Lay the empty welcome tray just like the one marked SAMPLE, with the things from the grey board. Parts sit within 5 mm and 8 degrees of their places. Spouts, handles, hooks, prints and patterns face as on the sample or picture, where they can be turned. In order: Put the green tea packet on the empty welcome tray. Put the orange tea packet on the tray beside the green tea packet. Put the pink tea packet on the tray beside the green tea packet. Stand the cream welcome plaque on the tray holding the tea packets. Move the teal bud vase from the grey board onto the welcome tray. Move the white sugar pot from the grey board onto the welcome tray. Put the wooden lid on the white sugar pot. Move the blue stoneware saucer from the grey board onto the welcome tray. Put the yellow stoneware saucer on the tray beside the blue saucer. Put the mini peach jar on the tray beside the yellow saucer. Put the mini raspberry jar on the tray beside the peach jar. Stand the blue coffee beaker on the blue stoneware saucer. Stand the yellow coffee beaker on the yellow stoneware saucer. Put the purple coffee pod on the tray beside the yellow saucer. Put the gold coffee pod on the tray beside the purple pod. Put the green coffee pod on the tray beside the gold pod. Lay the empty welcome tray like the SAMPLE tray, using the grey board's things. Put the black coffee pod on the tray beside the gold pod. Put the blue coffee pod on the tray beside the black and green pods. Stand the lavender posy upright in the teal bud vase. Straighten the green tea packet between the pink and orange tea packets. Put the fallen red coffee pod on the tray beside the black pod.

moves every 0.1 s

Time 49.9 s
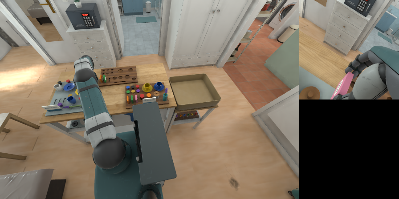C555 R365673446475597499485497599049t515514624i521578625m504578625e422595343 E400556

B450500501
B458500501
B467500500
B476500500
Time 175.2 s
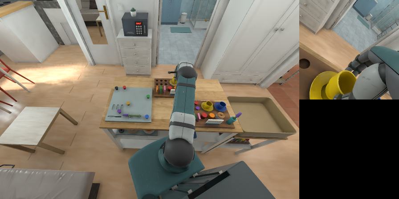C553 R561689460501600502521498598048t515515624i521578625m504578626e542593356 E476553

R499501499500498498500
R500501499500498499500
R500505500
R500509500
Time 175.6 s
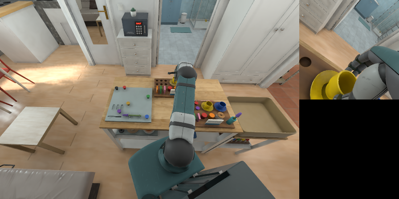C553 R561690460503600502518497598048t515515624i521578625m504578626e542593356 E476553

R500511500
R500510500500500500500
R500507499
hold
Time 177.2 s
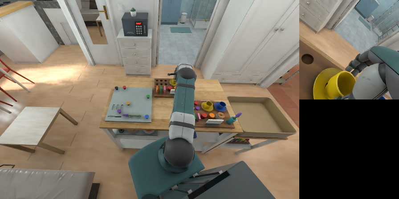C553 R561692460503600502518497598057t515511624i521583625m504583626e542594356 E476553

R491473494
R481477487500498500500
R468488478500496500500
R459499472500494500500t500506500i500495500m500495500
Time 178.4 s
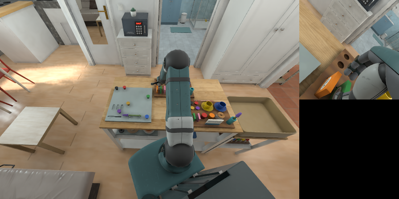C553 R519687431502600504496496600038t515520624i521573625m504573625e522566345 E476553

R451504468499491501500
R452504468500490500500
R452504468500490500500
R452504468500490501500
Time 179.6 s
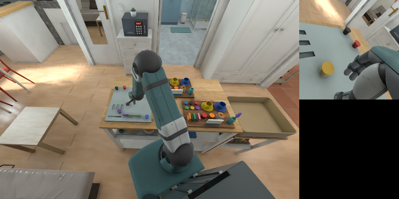C553 R459692390499600504452497588038t515520624i521573625m504573626e494560333 E476553

R451504467500488501500
R452504467500489501500
R455504468499489501500
R462503473499491500500
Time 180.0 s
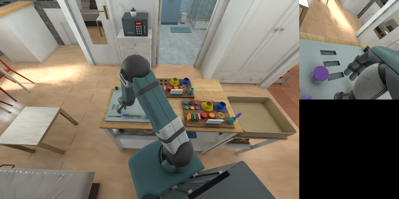C553 R441694377498600503438496579038t515520624i521573625m504573626e484562328 E476553

R472502480500493500500
R482501488500496501500
R492501494
hold
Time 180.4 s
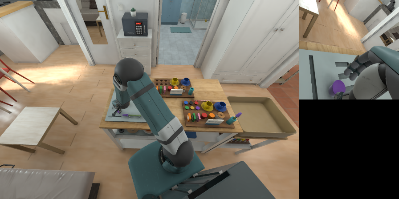C553 R433695372497600503433496574038t515520624i521573625m504573626e480562325 E476553

hold
hold
R501506500
R502513500
R502516500
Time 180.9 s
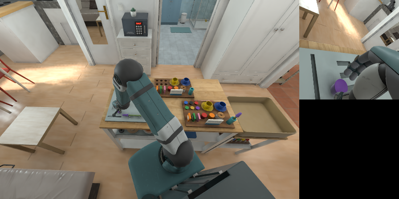C553 R433697372497600503433496574038t515520624i521573625m504573626e479564327 E476553

R501515500
R500509500
hold
R500500500
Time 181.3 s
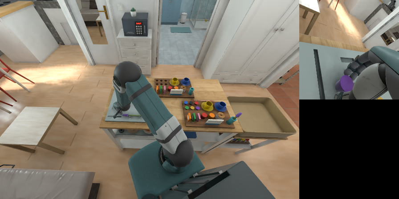C553 R433701372497600503433496574038t515520624i521573625m504573626e477567328 E476553

Rt500505500i500495500m500494500
hold
Rt500505500i500495500m500494500
Rt500505500i500494500m500494500
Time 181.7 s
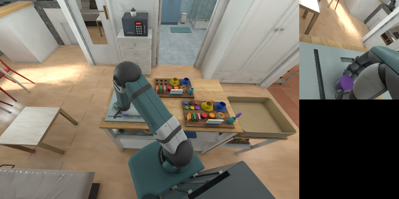C553 R433701372497600503433496574029t516524624i521568626m504567626e477567328 E476553

Rt500504500i500495500m500494500
Rt500504500i500494500m500494500
Rt500501499i500498499m500498499
Rt500505499i500498499
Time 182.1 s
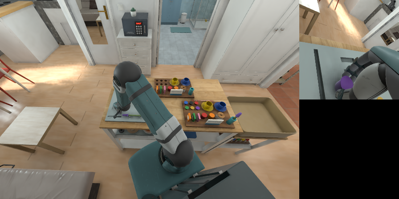C553 R433701372497600503433496574023t516525625i521564625m504563626e477567328 E476553

hold
Rt500507499i500497500m500498499
Rt500505499
hold
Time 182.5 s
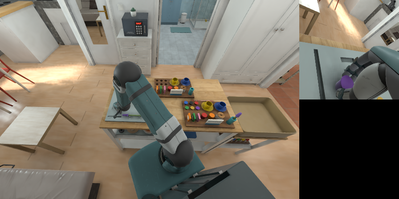C553 R433701372497600503433496574022t516527624i522564626m504564626e477567328 E476553

hold
R500492500
R501483501
R505470504500501500500
R513464509500503500500
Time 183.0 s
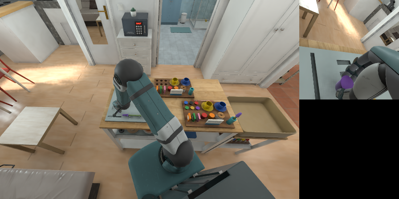C553 R434695372497600503434496575022t516527624i522564626m504564626e480562326 E476553

R525467519500507500500
R536477528500510500500
R542488534500511499500
R544495537500512499500
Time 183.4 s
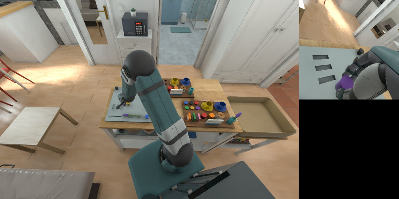C553 R446685382498600504443496582022t515527624i522564626m504564626e490555325 E476553

R546499537500512499500
R547500537500512500500
R547500536500512500500
R547499537500512500500
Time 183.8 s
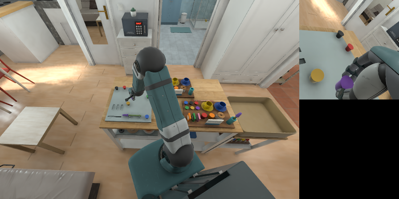C553 R462685395498600503456496590022t515527624i522564626m504564626e498556331 E476553

R547499537500511499500
R547499537501511499500
R547499536501510499500
R547499536500510499500
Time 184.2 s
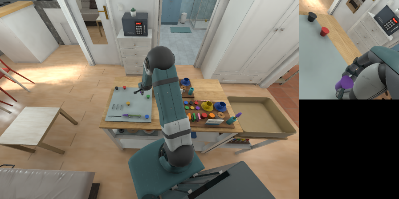C553 R482684411500600504472496596022t515527624i522564626m504564626e507559337 E476553

R547499536500510500500
R547499536500510500500
R547499536501509500500
R547499535501509499500
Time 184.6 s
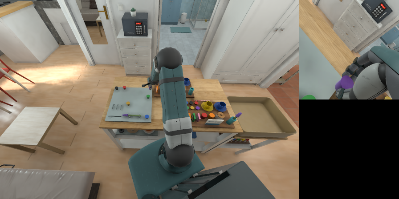C553 R500684426500600503486497599022t515527624i522564626m504564626e515563342 E476553

R547499535500509499500
R547499536500508500500
R546499536501508500500
R546500535501507499500
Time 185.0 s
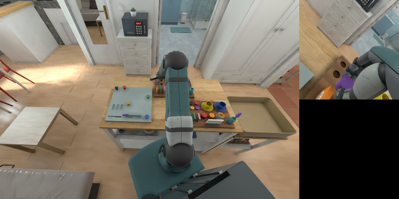C553 R517684438501600503496497600022t515527624i522564626m504564626e523570347 E476553

R546503534500507499500
R544509533500506500500
R534523526501505500500
R523534518501503500500
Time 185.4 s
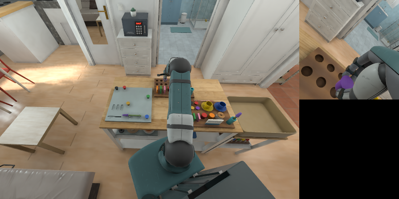C553 R534686452502600503506497600022t515527624i522564626m504564626e531581353 E476553

R513534509
R505525503
R501512500501500500500
hold
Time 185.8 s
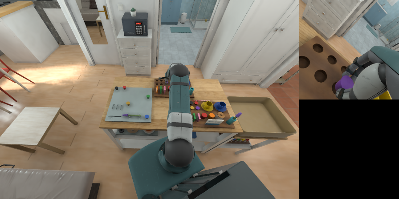C553 R539698455502600503508497600022t515527624i522564626m504564626e532591357 E476553

R500500500
hold
R500501500
R500504500
R500508500
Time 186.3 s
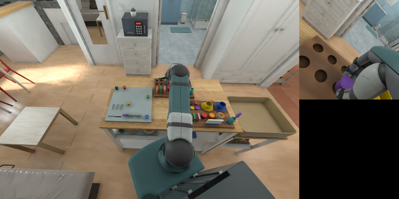C553 R539699456502600504508496600022t515527624i522564626m504564626e532591357 E476553

R500511499
R500511499
R500507500
hold
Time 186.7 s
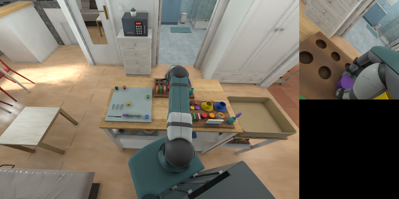C553 R539703455502600503508496600022t516527624i522564626m503564626e533594358 E476553

R500500500
hold
Rt501503500
Rt500501500i500499500m500499500
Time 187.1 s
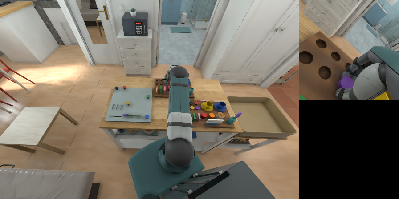C553 R539703455502600504508496600022t516526625i522564626m504564625e533594358 E476553

Rt500499500i500501500m500501500
Rt500497500i500503500m500504500
Rt500495500i500505500m500506500
Rt500494500i500508500m500507500
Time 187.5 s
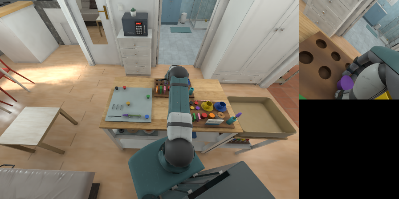C553 R539703455502600504508496600030t516523625i522568626m503568626e533594358 E476553

Rt500498500i500506500
Ri499503500
Rm501501500
hold
R500498500
R500492500
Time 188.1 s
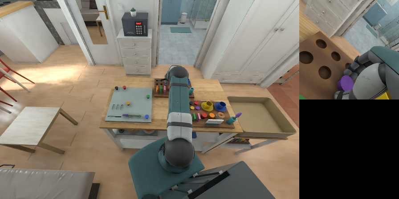C553 R539703455502600504508496600036t516521625i521572626m504572626e533594358 E476553

R499482499
R495469496500499500500
R488461491500498500500t500499500i500501500m500501500
R475466482500496500500
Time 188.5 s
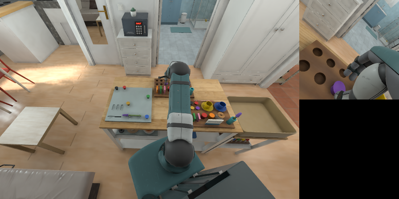C553 R537692454502600504507496600036t516521625i521572626m504572626e531585355 E476553

R463478474500494500500
R456492469499493500500
R453500467499493500500
R451503466499492501500
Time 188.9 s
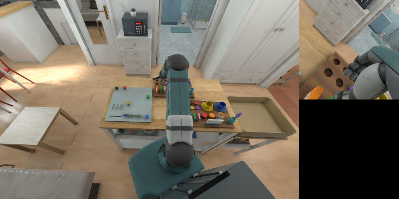C553 R523686444502600504499496600037t516521625i521573626m504573626e524572349 E476553

R451503466500492501500
R451504466500491500500
R451504466499491500500
R451504467499491501500
